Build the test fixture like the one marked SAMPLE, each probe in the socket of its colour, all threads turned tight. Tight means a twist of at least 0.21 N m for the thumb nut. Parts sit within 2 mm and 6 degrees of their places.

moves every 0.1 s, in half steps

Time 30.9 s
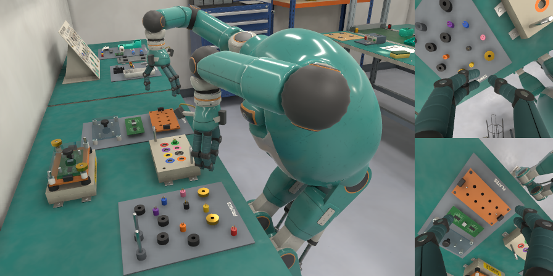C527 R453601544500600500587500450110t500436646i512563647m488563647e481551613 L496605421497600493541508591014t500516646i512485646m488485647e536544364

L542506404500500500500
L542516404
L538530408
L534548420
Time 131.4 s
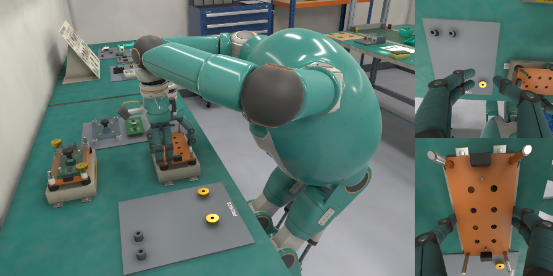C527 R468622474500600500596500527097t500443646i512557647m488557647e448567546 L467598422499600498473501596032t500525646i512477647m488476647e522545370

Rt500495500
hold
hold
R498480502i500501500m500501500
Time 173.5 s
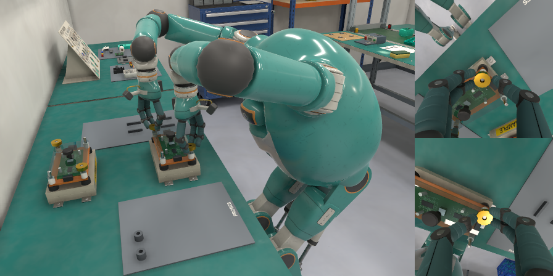C527 R452612491500600500439500579020t500480646i512517646m488518646e452548566 L481611456498600499464498407026t500522646i512478647m488479647e505539386

R500500500500584500500t500499500i500502500m500502500 L502498500500416498500t500494500i500505500m500506500
R500500500500542500500t500498500i500503500m500503500 L500500500500460500500t500499500i500501500m500502500
Rt500497500i500504500m500504500 Lt500495498i500502499m500505498
Rt500497499m500503500 Lt500492496i500505498m500509496
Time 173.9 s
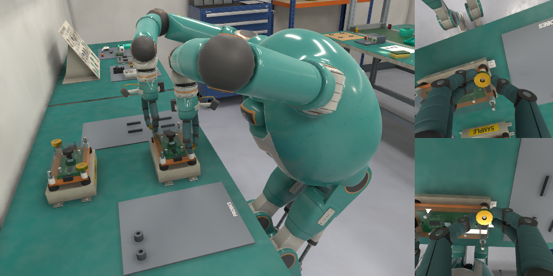C527 R452612491500600500464500593027t500477646i512521647m488522647e453547566 L481611456499600498491498400022t500519646i512481647m488480647e505537386

L500500500500500500500t500492497
Ri500502500 Lm500509497
Rt500499500 Li500505499
R500500500500476500500 L500498500500524500500
R500500500500432500500e500502500 L498498500502568500500e500506496
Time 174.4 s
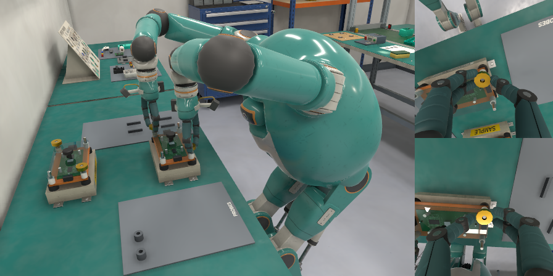C527 R452612491500600500458500591030t500476645i512523647m488523647e453547566 L482611456499600498484498401021t500519645i512481646m488480647e505538386

R500500502500400500500 L498498500502598500500
R502500502500390500500 L498498500502610502500
R502502502500392502500 L498500500502610502500e498516494
R500500500500390502500 L500500500502608502500
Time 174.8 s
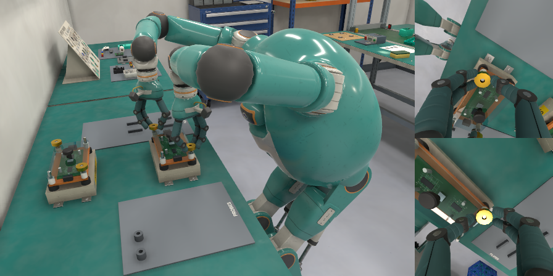C527 R453612492500600500406500535031t500476645i512523647m488523647e452550567 L481611456499600500420499440021t500519645i512482646m488480647e505541385

R500500502500388500500 L500498502502610502500
R500500502500392500500e498508502 L500498502502610502500e498514496
R500500502500390500500 L500500502502610502500
R500500502500390500500 L502500502502610502500
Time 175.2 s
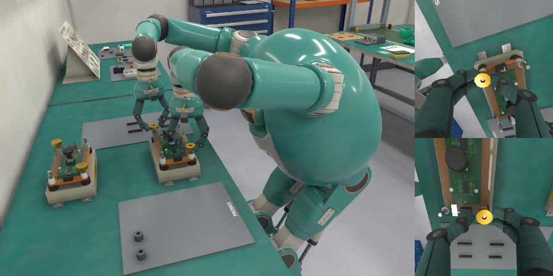C527 R453612492500600500411500455031t500476645i512523647m488523647e452552567 L481611456499600501402498518021t500519646i512482646m488481647e504544384

R498500502500390500500 L502498502502610502500e496514500
R498500500500388502500e498508500 L502500502502612502500t500490497
R500500500500390502500 L502500500502610502500t500489496i500505498m500508497
R500500500500390500500 L504498500500610500500t500488496i500506498m500509497
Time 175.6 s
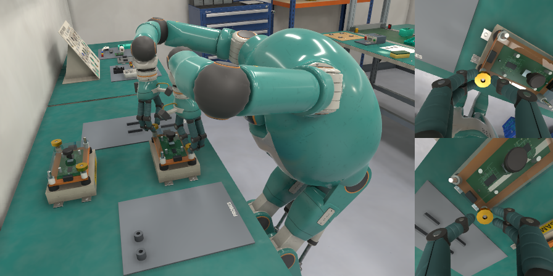C527 R452612492500600500473499404031t500476645i512523647m488523647e451555568 L481611457500600502446498584021t500520646i512482646m488481647e503548383

R498500500502390500500e498508498 L504498500500610500500e494510502
R498500500500388500500 L504500500502610500500
R500498498500390500500 L504498498502610502500
R500500500500390502500e498510498 L504498498502610502500
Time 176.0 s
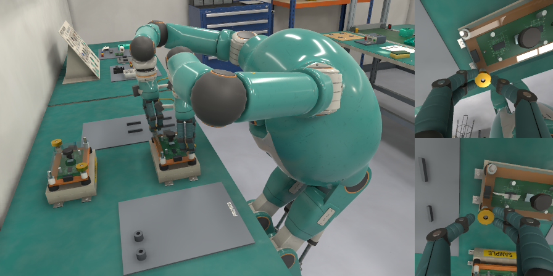C527 R452612492501600500553500415031t500476645i512523647m488523647e451557567 L481611457501600501525498597021t500520646i512483646m488481647e502551383

R500500498500390502500 L504500498502610500500e496508502
R500500498500390500500 L504500496500610500500
R500498498500390500500 L504500496500610502500
R500502498500390500500 L504500496502610502500
